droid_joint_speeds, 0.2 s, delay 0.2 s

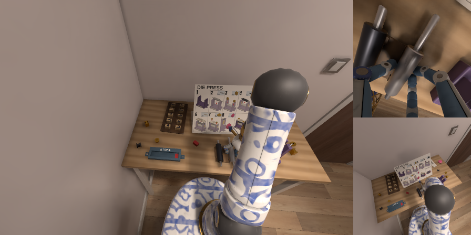R joints 7 31 -18 127 23 25 48, 393 -141 25, 1 0 -100, -1 -100 0, 26, tips 0 -42 147, 9 6 147, -9 6 147. Torso joints 583. Base. Camera 17 156 744, 65 4 -76, 7 -100 0

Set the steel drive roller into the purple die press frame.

[0.00, 0.00, 0.00, 0.00, 0.00, 0.00, 0.00, 0.87, 0.000, 0.100, -0.027, -0.101, -0.057, -0.083, 0.101, -0.057, -0.083, 0.000, 0.000, 0.000, 0.00]
